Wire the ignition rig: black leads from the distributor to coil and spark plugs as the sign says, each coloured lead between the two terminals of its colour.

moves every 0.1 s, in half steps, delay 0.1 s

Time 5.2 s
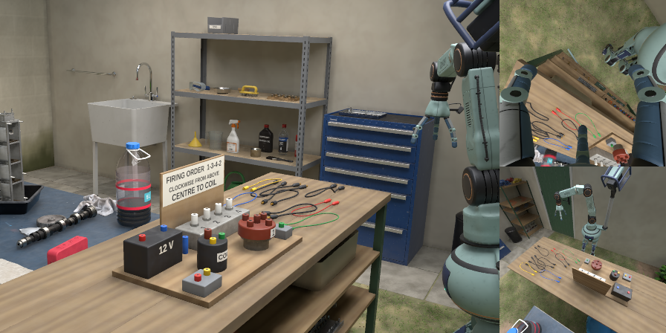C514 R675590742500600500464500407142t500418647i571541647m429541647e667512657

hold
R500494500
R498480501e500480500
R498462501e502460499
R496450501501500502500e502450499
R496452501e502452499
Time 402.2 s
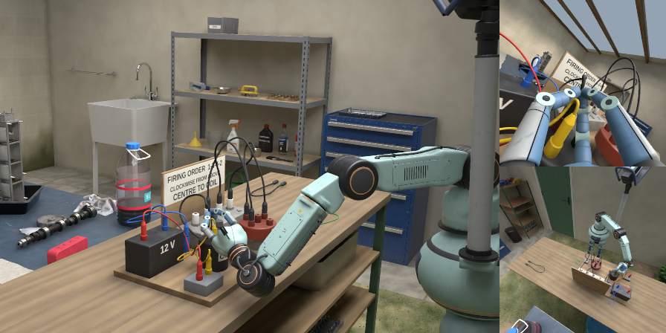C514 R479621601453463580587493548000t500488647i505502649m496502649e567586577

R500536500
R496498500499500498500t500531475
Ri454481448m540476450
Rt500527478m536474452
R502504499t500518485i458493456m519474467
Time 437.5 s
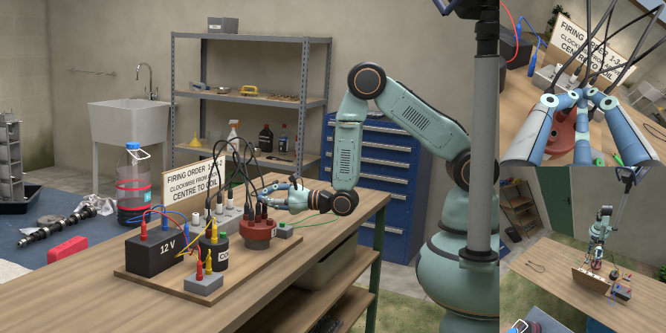C514 R514621643407509536536500593000t500493646i505501649m495502649e580529622

R499526503
R499530503
R499532503
R496502501500500500500
R496500501500500496500
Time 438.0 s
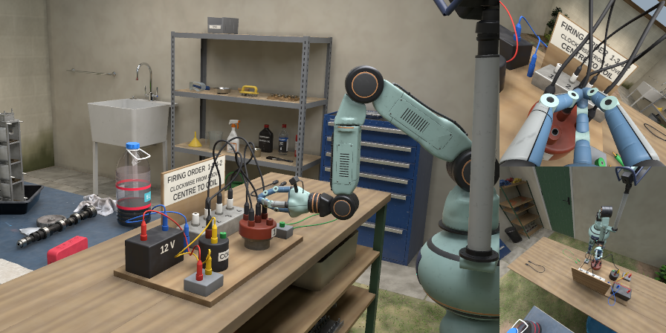C514 R514622643407507536536501593000t500494646i505502649m495502649e579531622

hold
hold
hold
hold
hold
R501510502500500494500t500506494i478488482m522488482
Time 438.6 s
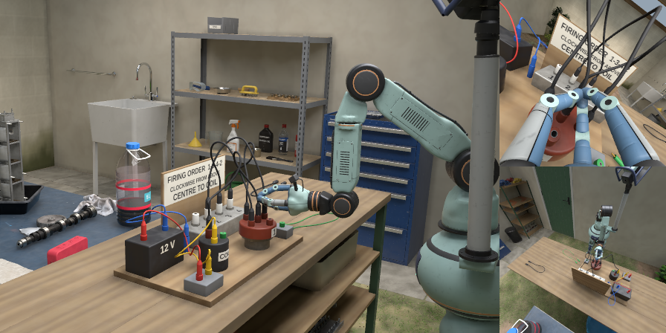C514 R514621643407508536536500593000t500494646i505502649m495502649e580530622

Rt500485499i506505500m493505500
R499510503t500484500m494505500
Rt500479502i502504499m497504499
Rt500484502
Rt500490501
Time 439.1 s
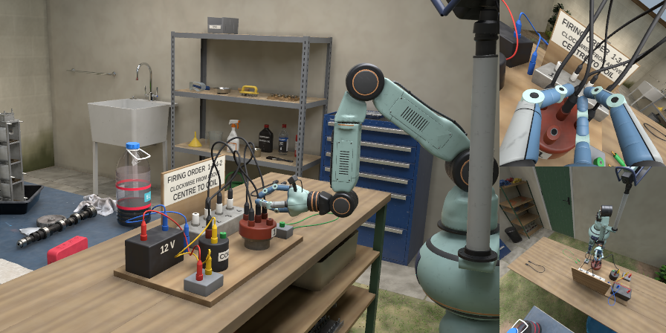C514 R514622644407510536536499593015t500473646i509505648m491505648e580530623

Ri500500499
hold
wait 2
R528492494499500496500
R555482494498500490500
R564472522504504481500
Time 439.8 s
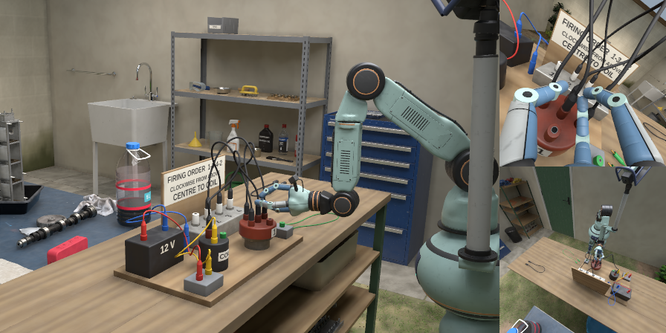C514 R516622643407512536536499593019t500466647i508505646m492504647e581528622

R555470558511508472500
R540470581516508464500
R524474585520504458500
R517474583522498453500
R513476579522494451500
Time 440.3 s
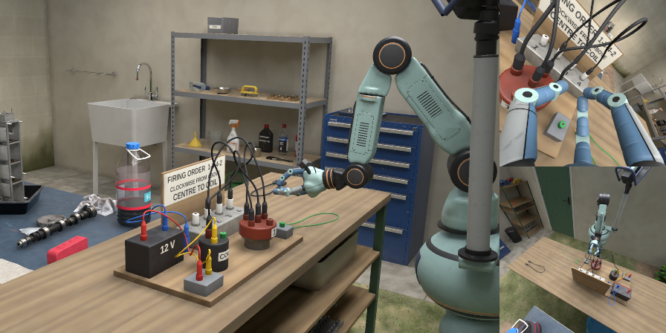C514 R529615658415532543537478590019t500466647i508505646m492505647e601510627

R510478571518490452500
R510480569516486453500
R510482565514482454500
R509482563514480454500
R507482562512480454500
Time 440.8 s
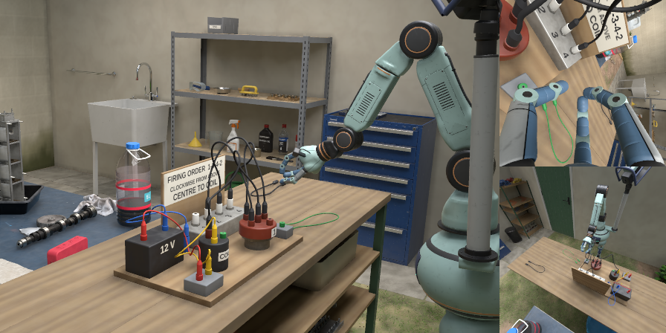C514 R533609678431559542510451586019t500466647i508505646m492505647e619500629

R506482560510478453500
R509482561506474455500
R509484561504472455500
R509486563502470456500
R510486565500470457500
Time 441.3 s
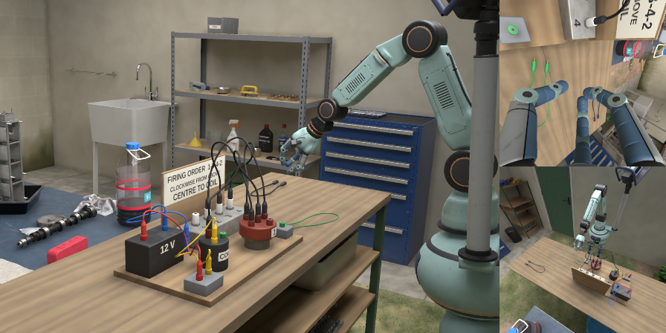C514 R536605694452581534468448579019t500466647i508505646m492505647e621500633

R508484565499470460500
R509482567499468460500
R510482569496466461500
R509482574494468464500
R510484571495474470500
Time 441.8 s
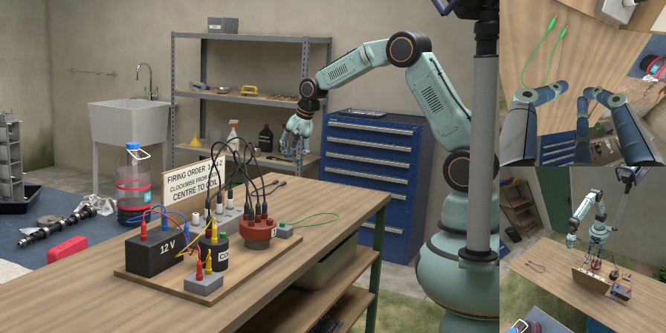C514 R539600712478595522429469564019t500466647i508505646m492505647e613509645

R509486561495480476500
R506488549497484482500
R502490533498490490500
R503494518
hold
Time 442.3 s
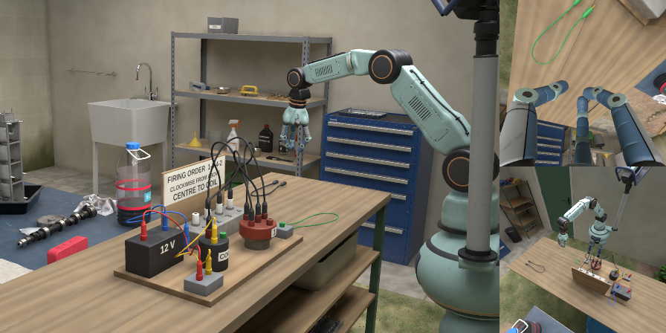C514 R542596727494599515414488550019t500466647i508505646m492505647e605521657

hold
R500500500
hold
B501498500
B502494500
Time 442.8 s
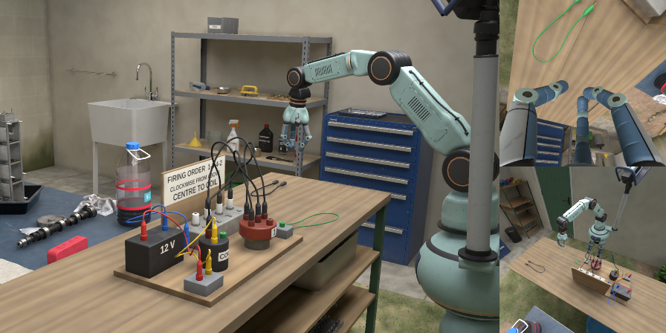C514 R542596728495599515414488550019t500466647i508505646m492505647e605521658

B503490500
B505487500
B507483500
B508479501
B508476501
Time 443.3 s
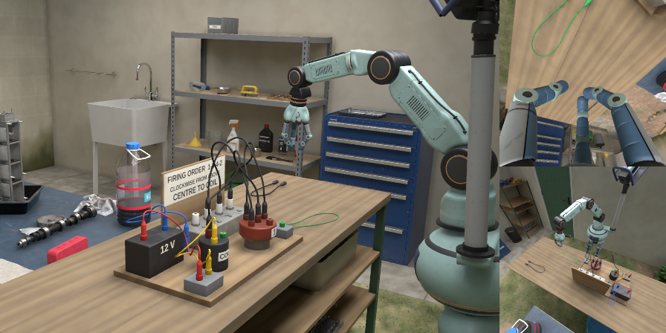C514 R543596735495599515414488550019t500466647i508505646m492505647e606521664

B509473501
B511470500
B512468500
B512466501
B513464501
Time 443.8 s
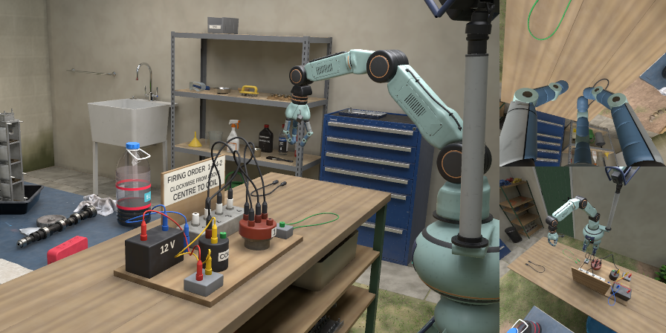C514 R546596752495599515414488550019t500466647i508505646m492505647e609521680

B513463501
B514462500
B514462500
B514463501
B513464501
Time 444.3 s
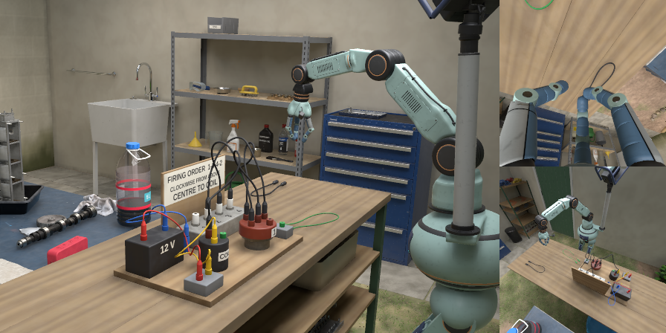C514 R550596774495599515414488549019t500466647i508505646m492505647e612521701

B513464501
B513464501
B512466501
B511468500
R499500498 B510471500
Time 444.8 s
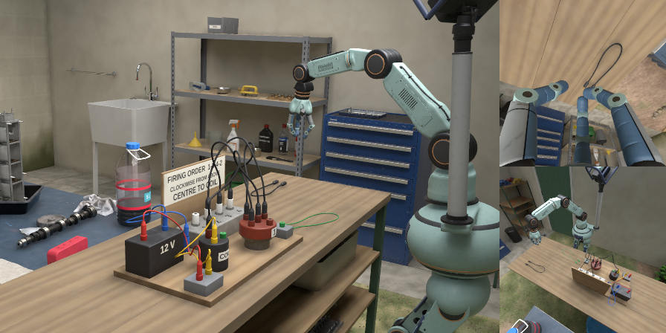C514 R553596794494599515414488549019t500466647i508505646m492505647e616521722

B510474500
B509477501
B507480501
B506483500
B505487500
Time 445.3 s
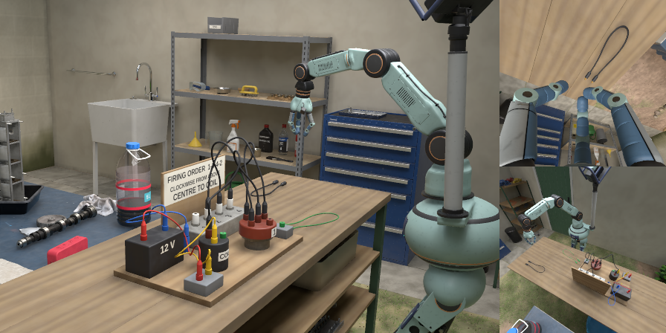C514 R554596807494599515414488549019t500466647i508505646m492505647e618521736

B503491500
B502495500
hold
hold
R490524508
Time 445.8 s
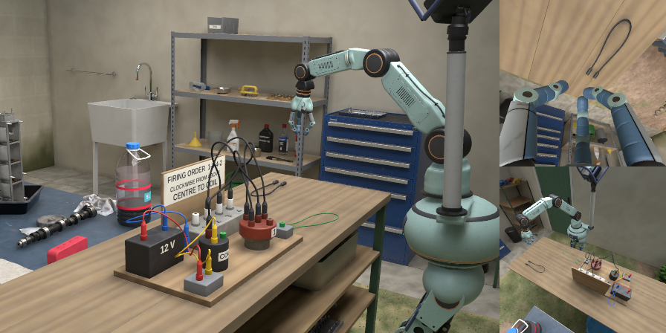C514 R555596811494599515414488549019t500466647i508505646m492505647e619521741

R481552518
R470578529
R466590535
R464598535
R464598533501502502500
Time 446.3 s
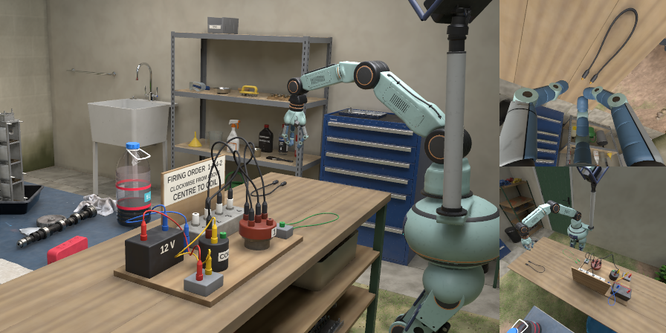C514 R548614817495599514414488549019t500466647i508505646m492505647e612533747

R465596533
R467600532
R472590528502500499500
R481580522
R489564515
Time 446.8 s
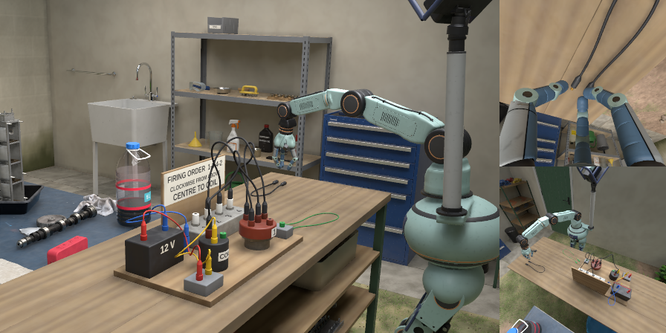C514 R540640825495599514414489550019t500466647i508505646m492505647e604560756

R495546508
R497524503
hold
hold
hold
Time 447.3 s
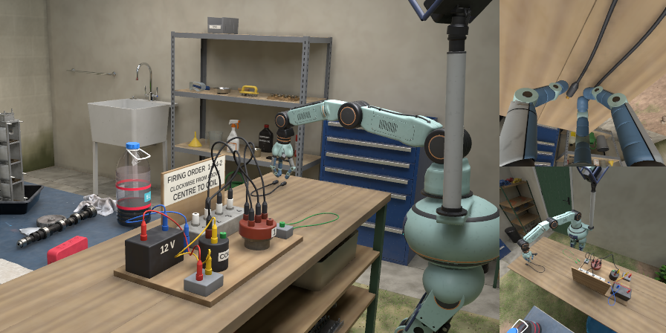C514 R539648827495599515414488550019t500466647i508505646m492505647e602571758

hold
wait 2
R499512498
R497526499
R495536498
R493536498499502503500
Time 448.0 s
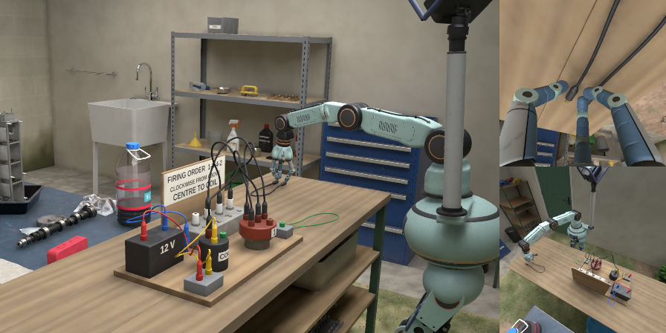C514 R538652827495599515414488550019t500466647i508505646m492505647e602573758

R496532500
R498522501
R498512501
R498504501
hold
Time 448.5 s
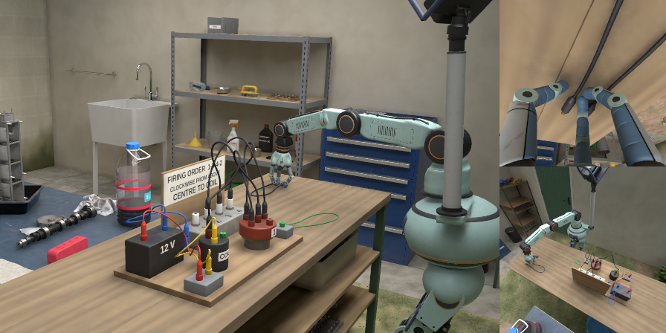C514 R537658827494599514415487551019t500466647i508505646m492505647e602579758

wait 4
Rt500506500i496498500m505497500
R500502500
Rt500506500i496498500
Rt500506500m503499499
Rt500506500
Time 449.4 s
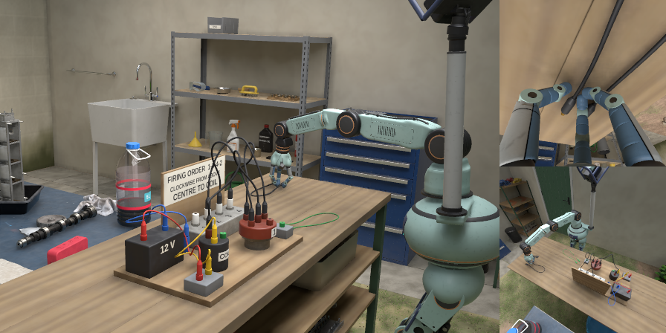C514 R537658827494599515415487551012t500473647i507503648m494503648e602579758

Rt500506500
Rt500506500
Rt500506500
Rt500506500
Rt500506500i493497499m506497499
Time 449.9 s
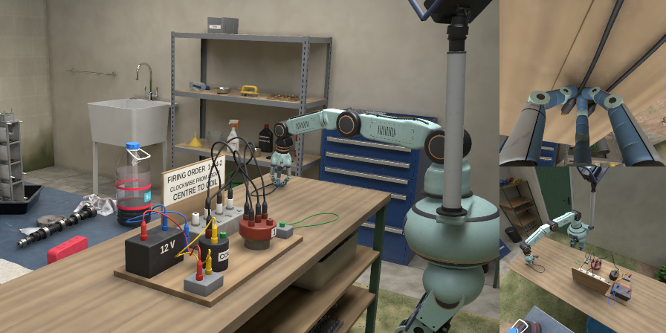C514 R537658827494599515415487551005t500483647i507503648m494503648e602579758

Rt500506500
Rt500507499
Rt500509498
Rt500512495i485492491m515492491
Rt500525484i469482473m531482473
